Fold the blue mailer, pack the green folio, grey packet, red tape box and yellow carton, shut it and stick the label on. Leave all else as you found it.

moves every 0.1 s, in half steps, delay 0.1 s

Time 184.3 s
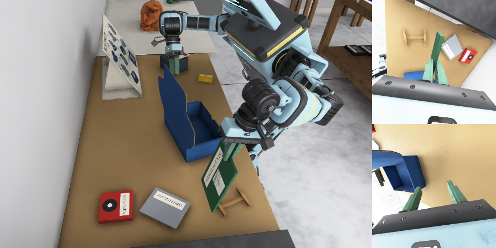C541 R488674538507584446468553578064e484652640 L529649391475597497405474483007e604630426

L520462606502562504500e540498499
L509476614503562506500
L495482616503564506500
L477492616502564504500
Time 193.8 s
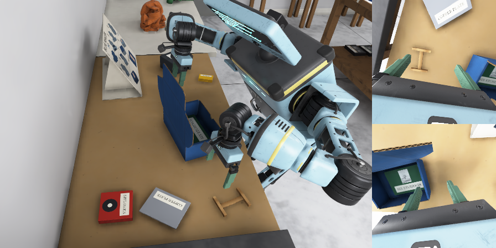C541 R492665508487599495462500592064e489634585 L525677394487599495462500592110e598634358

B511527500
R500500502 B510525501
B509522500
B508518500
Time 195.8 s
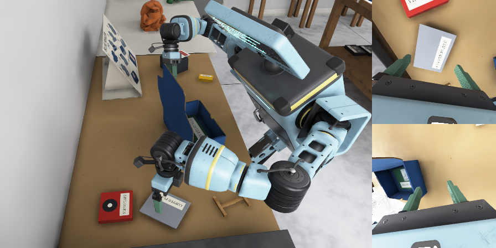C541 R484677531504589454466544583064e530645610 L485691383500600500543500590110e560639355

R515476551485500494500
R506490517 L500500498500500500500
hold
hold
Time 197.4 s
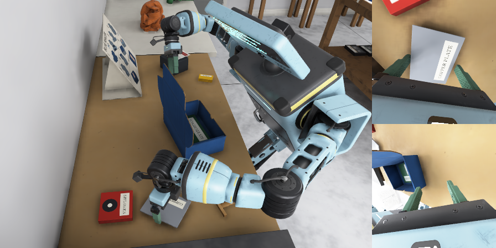C541 R487674540507584446467553578064e542645614 L486705383502600505544494590110e558646356

L500504500492500503488
L500500500496500502500
hold
hold
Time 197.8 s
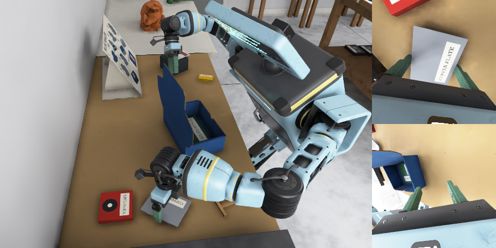C541 R486674540507584446468553578064e542645614 L486706383500600500544500590105e559646355

L500482500500500500493
L500450500
L500442500
L500466500
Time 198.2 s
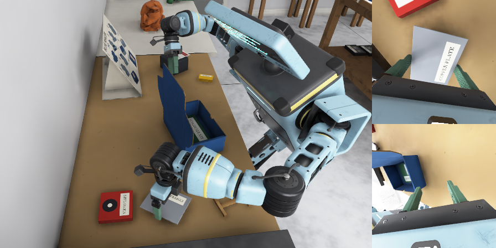C541 R486674540507584446468553578064e542645614 L486699383500600500544500590105e559644355

L500492500
hold
hold
L542488525500486500500e526486481
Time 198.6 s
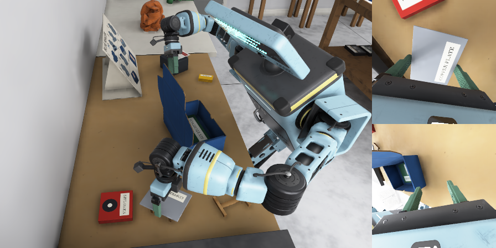C541 R486674540507584446468553578064e542645614 L486697383500600500544500590105e559642356

L583476548500472500500e546476466
R502500500 L600468558500466500500
L600468558500466498500
L600470558500466498500
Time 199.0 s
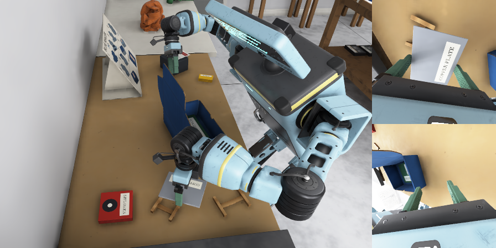C541 R487674540507584446467553578064e542645614 L502692393499600500525500597105e566639350

Re500502500 L600470558502466500500e538478481
L600470558502466498500e534476484
L596472560500466498500e519476493
L576474575500466498500e493472509
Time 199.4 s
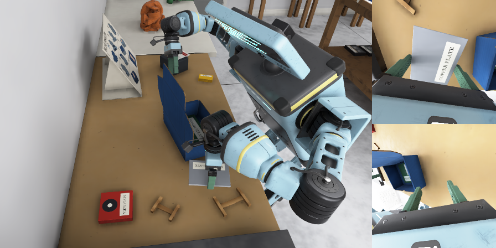C541 R487674540507584446468553578064e542645614 L523686405500600500500500600105e574635346

L546478589500466498500e461470527
L503486600502466498500e428472554
L467492607502466500500e411474574
L452498609502472500500e410478584
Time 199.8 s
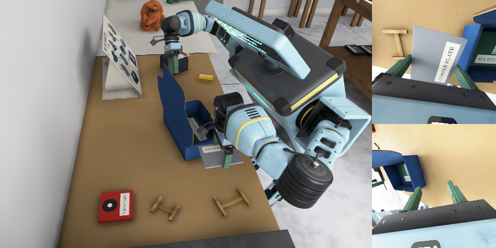C541 R487674540507584446467553578064e542645614 L530683424500600500475500597105e567629352

L447496608500478500500
L447494608500488500500
L449496607
L449498607502500502500
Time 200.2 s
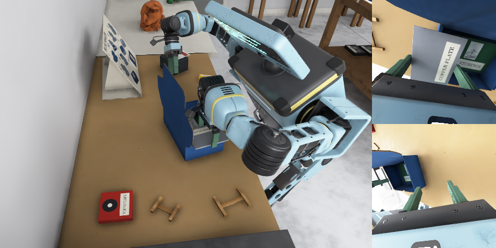C541 R486674540507584446468553578064e542645614 L520683447501600499462501593105e549625371

L449500607e451498601
L452518599e458506598
L458542584
L474578550
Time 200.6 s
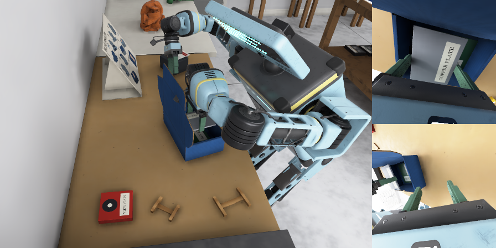C541 R487674540507584446468553578064e542645614 L510685469500600500462501593105e538626393

L490598517
L498584500
L500554498500500500500e496524501
L500528500
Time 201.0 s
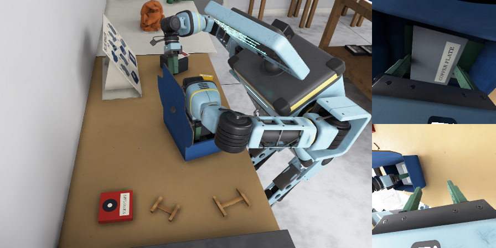C541 R486674540507584446467553578064e542645614 L508703473500600500462500593105e533636400

L500516500500500500514
L500508500
hold
hold
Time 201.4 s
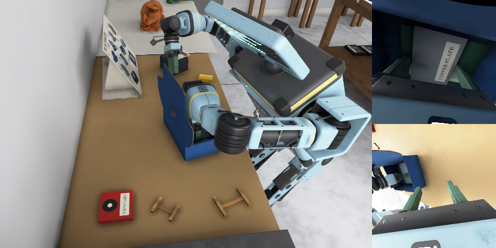C541 R487674540507584446467553578064e542645614 L508706473500600500462500593110e533637400

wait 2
L500476500
L500446498
L499408496500502502500
L502386488499504504500e517436488
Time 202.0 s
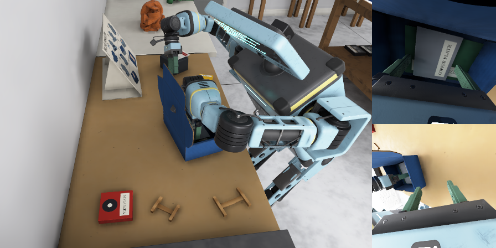C541 R486674540507584446468553578064e542645614 L508698473500600500462500593110e534635400

L518400453499506506500e528438454
L538434417499506506500e542454416
L548472389497506506500
L551494380497506506500
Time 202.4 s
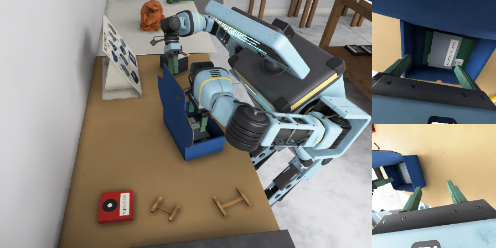C541 R487674540507584446468553578064e542645615 L513680460495600499466499594110e539623390

L555506376499506504500
L555508376499506504500e586506384
L554508374497506504500
L550506375497506504500
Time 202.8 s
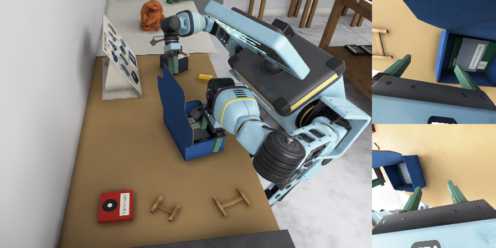C541 R486674540507584446468553578064e542645614 L523680434490600499471499596110e554623365

L527508378497504504500
L493512384497504506500
L442516411499506504500e541524471
L397518439499506504500e490516501
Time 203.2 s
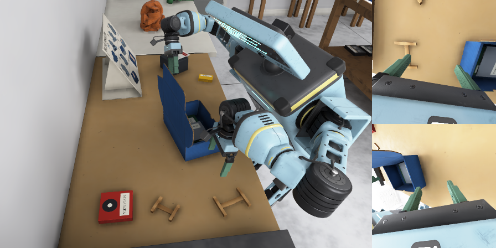C541 R487674540507584446467553578064e542645614 L527681412486599498474499597110e575629346

L373518456497506504500e458512520
L368518463497506506500
L368518463497504508500
L368518461497504508500
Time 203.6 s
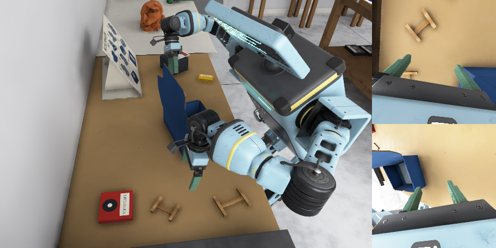C541 R486674540507584446468553578064e542645615 L499685400482598497479499598110e569632349

L368518463499506506500e437514544
L370518462499506506500e434516555
L377516465497506508500e437520559
L385516468497504508500e436518567
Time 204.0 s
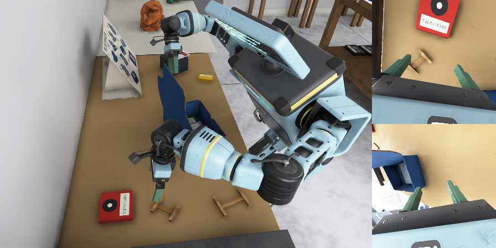C541 R486674540507584446468553578064e542645614 L472689391478598497483499599110e556636359

L406514476499504506500
L429510483
L446508487499502504500
L450508488499502504500
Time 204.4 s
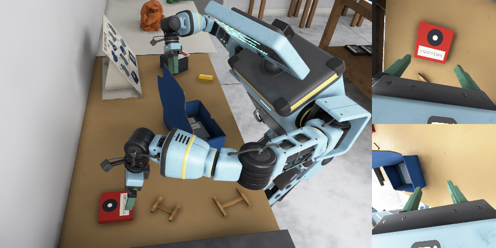C541 R486674540507584446467553578064e542645614 L454691386475597497486499599110e545640372

L450506488499502504500
L456508489
L473506495
hold
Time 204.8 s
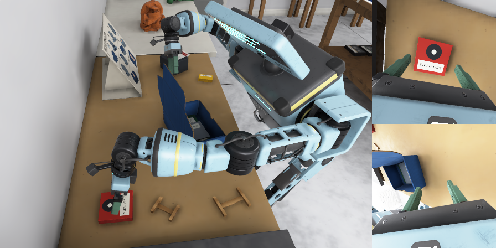C541 R486674540507584446467553578064e542645614 L445692384474596497487500599110e537643386

hold
hold
L500512502488500500500
L501524506477500497500
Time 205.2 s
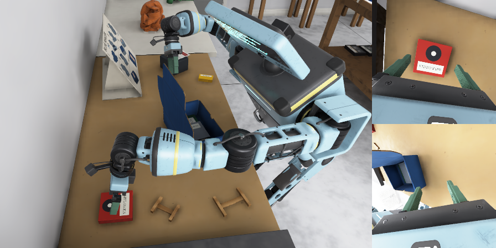C541 R487674540507584446467553578064e542645614 L444692384473596496487501599110e536643389

L501528508473498495500
L501528508473498495500
L502538504482500498500
L502546500
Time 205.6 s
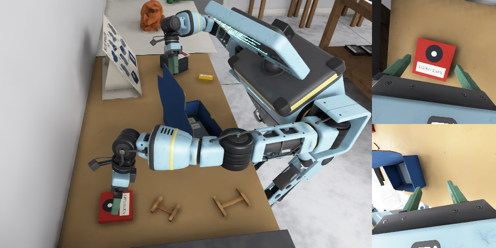C541 R486674540507584446468553578064e542645614 L444698385476594477486520597110e535645391

L502534488502500500500
L502514484508500501500
L502510486521500503500
L501514494531500506500
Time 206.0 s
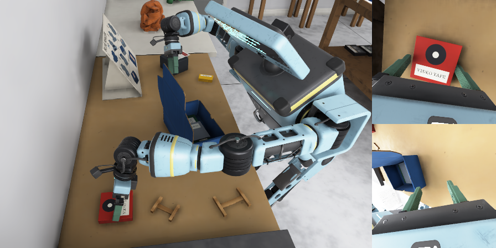C541 R486674540507584446467553578064e542645614 L445704383475595480486517598110e536648390

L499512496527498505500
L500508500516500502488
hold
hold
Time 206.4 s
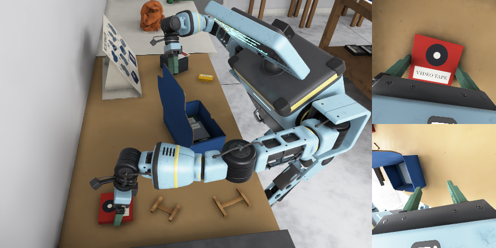C541 R486674540507584446468553578064e542645614 L445707383473596496486500599105e537651386

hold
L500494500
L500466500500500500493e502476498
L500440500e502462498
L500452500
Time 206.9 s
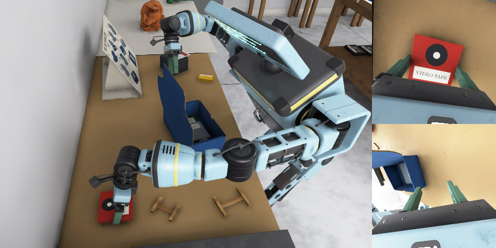C541 R486674540507584446468553578064e542645614 L445704383473596496486500599105e537649385

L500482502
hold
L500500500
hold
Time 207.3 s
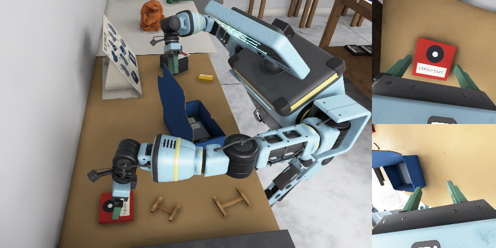C541 R486674540507584446468553578064e542645614 L445698383473596496486500599100e537646385

L500502500500500500512
hold
hold
hold
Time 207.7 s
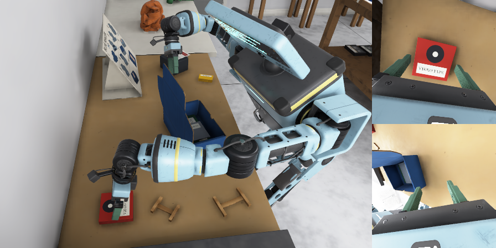C541 R486674540507584446467553578064e542645614 L445698383473596496486500599110e537646385

hold
L501500504490500499500
L499498508477498497500
L499498510471498496500
L499502508473500495500
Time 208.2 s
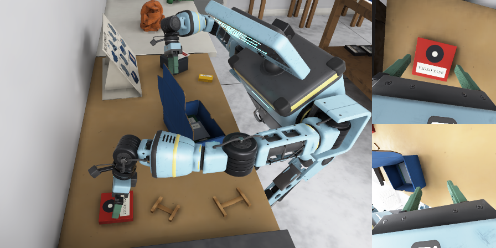C541 R487674540507584446468553578064e542645614 L445698384474596486486511598110e537645387

L501522504483500496500
L500538500
L503532490502500500500
L502514484506500501500
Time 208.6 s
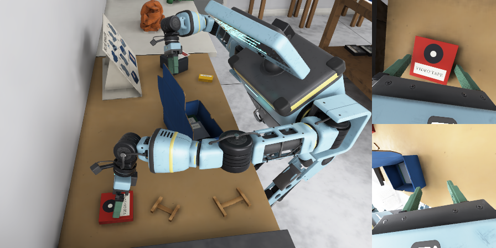C541 R486674540507584446468553578064e542645614 L445703385476594476486521597110e535647391

L502510486521500503500
L501516494533500506500
L499512496527500507500
L500508500515500504483
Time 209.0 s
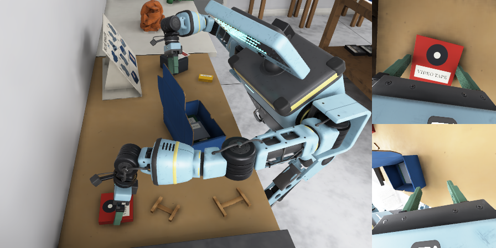C541 R486674540507584446467553578064e542645614 L445706382474596492485504599110e537649386

L500502502506500501500
hold
hold
L500494500
L500468500
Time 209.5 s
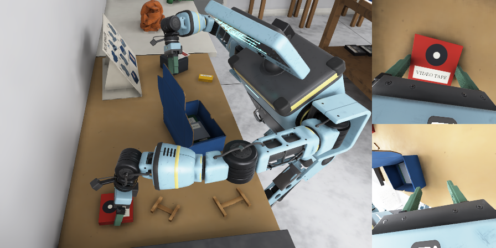C541 R487674540507584446468553578064e542645614 L445706382473596496485500599104e538650384

L500442500
L500452500
L500480502
hold
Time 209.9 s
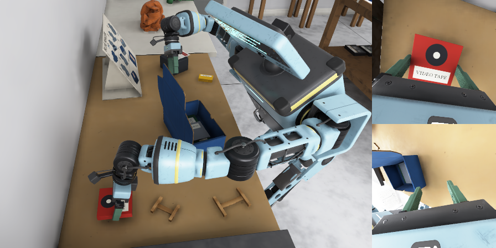C541 R487674540507584446467553578064e542645614 L445698382473596496485500599104e538646384

hold
L519494506e517486463
L540490513500498500500
L550488514500496500500
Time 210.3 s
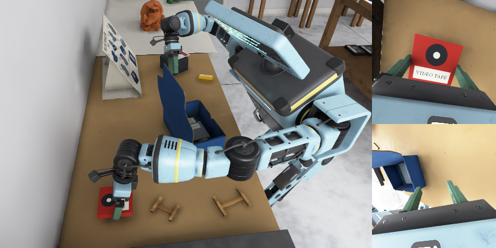C541 R486674540507584446468553578064e542645614 L445698383473596496485500599104e539645382

L550490516
L555488519500496500500
L572484525500494500500e549478441
L586480529500494500500e551472443
